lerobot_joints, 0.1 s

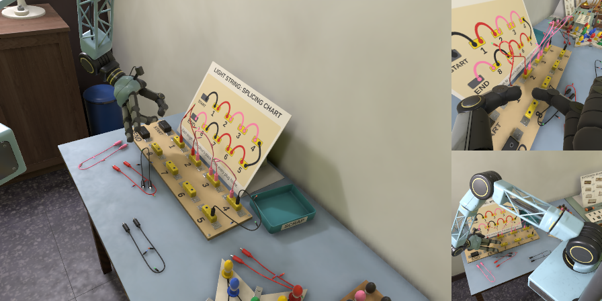R joints -11 72 21 90 -77 82 -104, 702 74 144, 10 -84 -53, -99 -11 -2, 18, tips 0 -22 158, 30 125 157, 0 19 160, -30 125 157. Torso joints 708. Base. Camera -15 -559 751, 70 36 -61, 52 -85 9
{"j1.pos": -11.0, "j2.pos": 72.0, "j3.pos": 21.4, "j4.pos": 90.0, "j5.pos": -77.1, "j6.pos": 82.0, "j7.pos": -104.2, "grip.pos": 12, "thumb_x.pos": 0.0, "thumb_y.pos": -21.5, "thumb_z.pos": 158.0, "index_x.pos": 30.3, "index_y.pos": 124.8, "index_z.pos": 156.9, "middle_x.pos": 0.0, "middle_y.pos": 19.3, "middle_z.pos": 159.8, "ring_x.pos": -30.3, "ring_y.pos": 124.9, "ring_z.pos": 156.7, "t1.pos": 708.2, "forward.pos": 0.0, "left.pos": 0.0, "turn_left.pos": 0.0}

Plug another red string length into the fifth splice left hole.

{"j1.pos": -5.5, "j2.pos": 66.0, "j3.pos": 26.2, "j4.pos": 100.0, "j5.pos": -75.6, "j6.pos": 71.6, "j7.pos": -95.4, "grip.pos": 12, "thumb_x.pos": 0.0, "thumb_y.pos": -21.4, "thumb_z.pos": 158.1, "index_x.pos": 30.3, "index_y.pos": 125.0, "index_z.pos": 156.8, "middle_x.pos": 0.0, "middle_y.pos": 19.2, "middle_z.pos": 159.7, "ring_x.pos": -30.3, "ring_y.pos": 125.3, "ring_z.pos": 157.0, "t1.pos": 708.9, "forward.pos": 0.0, "left.pos": 0.0, "turn_left.pos": 0.0}
